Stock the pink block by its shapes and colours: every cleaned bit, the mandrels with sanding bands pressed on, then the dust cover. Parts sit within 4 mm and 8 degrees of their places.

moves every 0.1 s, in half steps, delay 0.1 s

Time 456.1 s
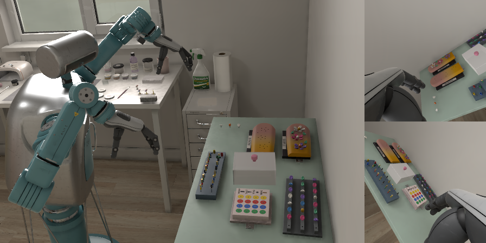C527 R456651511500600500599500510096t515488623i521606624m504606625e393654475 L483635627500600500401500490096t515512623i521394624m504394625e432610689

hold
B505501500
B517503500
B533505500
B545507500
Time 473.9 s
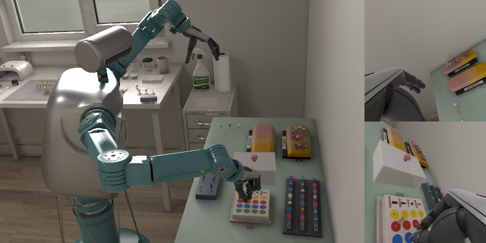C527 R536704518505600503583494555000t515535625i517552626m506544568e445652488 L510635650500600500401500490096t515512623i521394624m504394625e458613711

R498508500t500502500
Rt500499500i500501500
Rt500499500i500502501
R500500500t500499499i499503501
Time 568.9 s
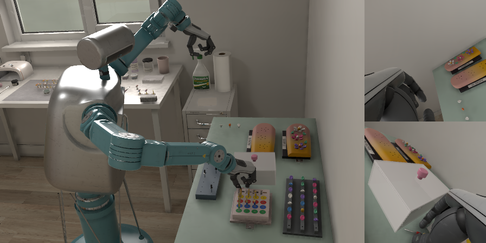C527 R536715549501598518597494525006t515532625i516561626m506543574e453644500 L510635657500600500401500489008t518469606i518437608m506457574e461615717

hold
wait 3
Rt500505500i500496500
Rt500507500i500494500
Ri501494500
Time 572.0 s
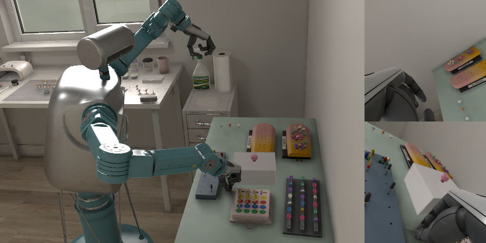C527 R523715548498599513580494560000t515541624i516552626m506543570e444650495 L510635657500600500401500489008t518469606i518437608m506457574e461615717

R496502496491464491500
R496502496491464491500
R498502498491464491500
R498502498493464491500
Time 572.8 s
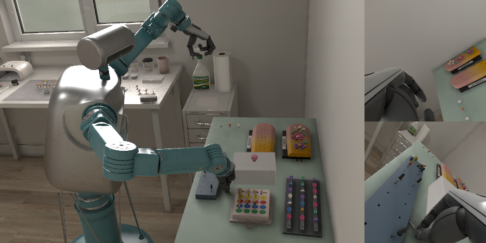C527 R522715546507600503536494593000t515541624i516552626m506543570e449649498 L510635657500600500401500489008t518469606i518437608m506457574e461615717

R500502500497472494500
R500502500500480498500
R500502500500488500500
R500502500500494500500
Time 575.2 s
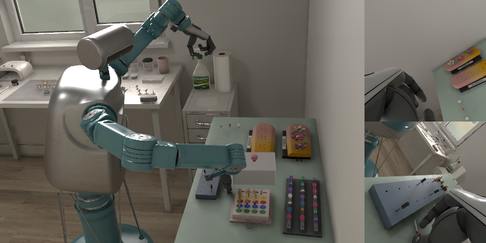C527 R522713546508599507483495598004t515533624i515561625m506544572e460647504 L510635657500600500401500489008t518469606i518437608m506457574e461615717

R500456500t500499501i500501501m500500502
R500458500500502500500t500498501i500502501
R502458498500514502500
R502458496502528502500
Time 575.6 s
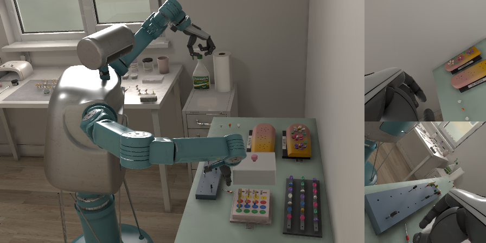C527 R522705546508599507484495599004t515533624i516561626m506543573e459645503 L510635657500600500401500489008t518469606i518437608m506457574e461615717

R503458494502536502500
R503458492502536502500
R505458489500536504500
R505460487500536504500
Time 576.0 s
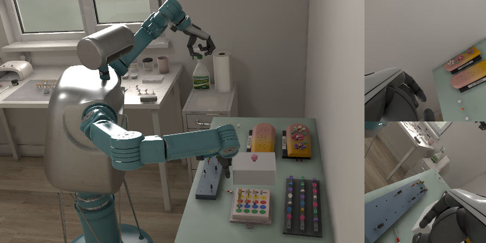C527 R523696545508600506507493600005t515533624i516561626m506544574e453644500 L510635657500600500401500489008t518469606i518437608m506457574e461615717

R504460485502536502500
R504462485502534502500
R506462483500534502500
R508462483500536504500
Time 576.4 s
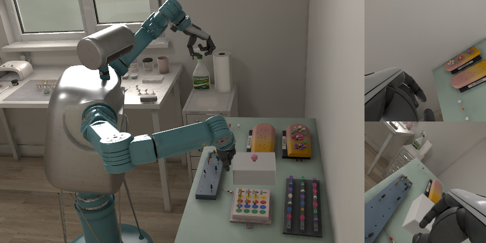C527 R524688542507600505533493594005t515533624i516561626m506544574e447644497 L510635657500600500401500489008t518469606i518437608m506457574e461615717

R508460483502536504500
R506460483502536502500
R506462483500536502500
R506462483500536502500
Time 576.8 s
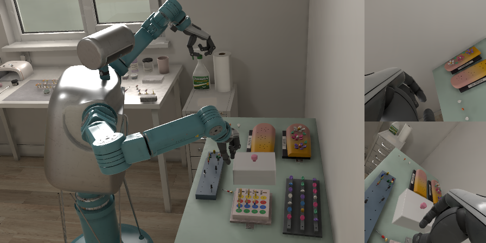C527 R525678538506600504560493580005t515533624i516561626m506544574e443643496 L510635657500600500401500489008t518469606i518437608m506457574e461615717

R506462483500534504500
R506462483502534504500
R506462485500530502500
R506466485500524500500
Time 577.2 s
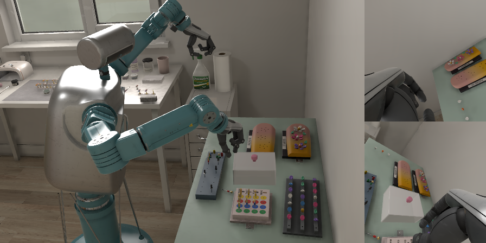C527 R527671535505600504576494564005t515533624i516561626m506544574e441642496 L510635657500600500401500489008t518469606i518437608m506457574e461615717

R505474489500514500500
R503484494
hold
R500498498
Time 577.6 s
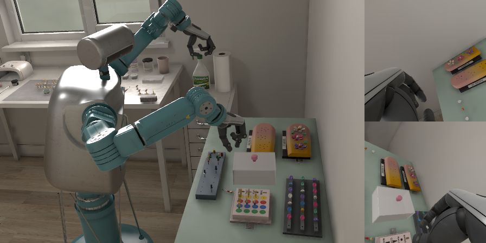C527 R528665532505600503583494555005t515533624i516561626m506544574e441639496 L510635657500600500401500489008t518469606i518437608m506457574e461615717

hold
R500500500
hold
B503492500
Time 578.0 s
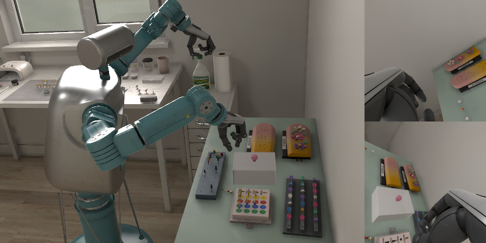C527 R528665532505600503583494555005t515533624i516561626m506544574e441639496 L510635657500600500401500489008t518469606i518437608m506457574e461615717

B509479500
B515465500
B520455500
B522450500
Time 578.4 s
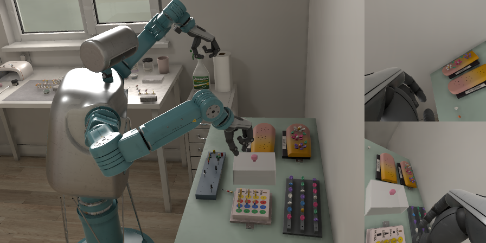C527 R533665522505600503583494555005t515533624i516561626m506544574e446639488 L516635646500600500401500489008t518469606i518437608m506457574e465615709

B521451500
B518457500
B514467500
B509480500
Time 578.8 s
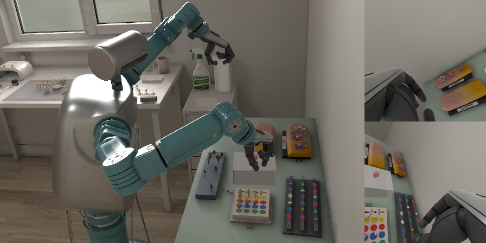C527 R545665500505600503583494555005t515533624i516561626m506544574e459639465 L528635625500600500401500489008t518469606i518437608m506457574e478615686

hold
hold
hold
hold
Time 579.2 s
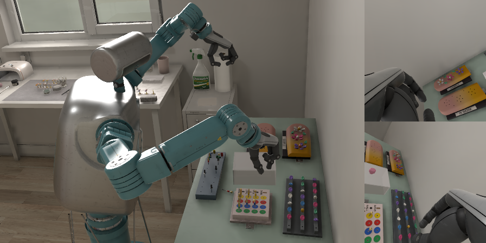C527 R546665500505600503583494555005t515533624i516561626m506544574e459639464 L528635624500600500401500489008t518469606i518437608m506457574e479615684

hold
hold
hold
L499512494500508500500
L499524486500516500500
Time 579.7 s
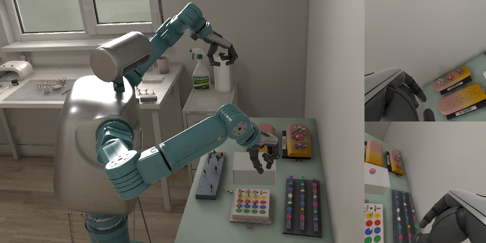C527 R546665500505600503583494555005t515533624i516561626m506544574e459639464 L528635624500600500401500489008t518469606i518437608m506457574e479615685

L496538482500526500500
L496546478500532500500
L495550474500534500500
L495550472500534500500
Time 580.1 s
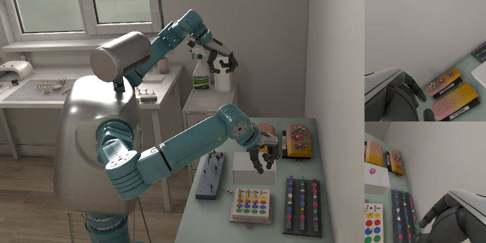C527 R546665499505600503583494555005t515533624i516561626m506544574e459639463 L528642620500600500400500507008t518469606i518437608m506457574e481620687

L493550475500534500500
L495550474498534500500
L495548472498534500500
L495548470500534500500e511530505
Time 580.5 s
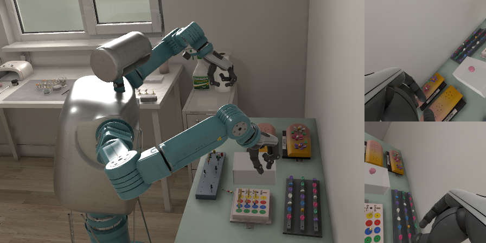C527 R546665499505600503583494555005t515533624i516561626m506544574e459639463 L526653614500600500405500532008t518469606i518437608m506457574e484628690

L495546468500534500500e510526501
L494544464500534500500
L496540460500534500500
L495536456500534500500
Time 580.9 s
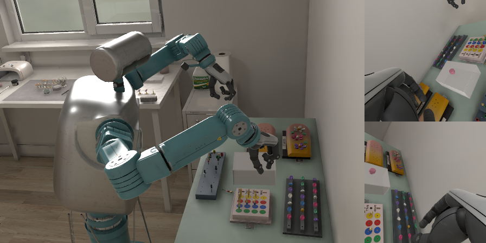C527 R546665499505600503583494555005t515533624i516561626m506544574e459639463 L525663608500600500416500555008t518469606i518437608m506457574e487634689

L495530454500534500500
L493528452498534500500
L495526450498534500500
L494524448500534500500
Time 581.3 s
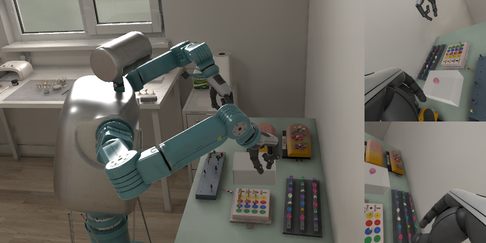C527 R546665499505600503583494555005t515533624i516561626m506544574e459639463 L524670598500600500433500574008t518469606i518437608m506457574e492640685

L494524448500534500500
L494526448500532500500
L494526448500532500500
L494524448500534500500
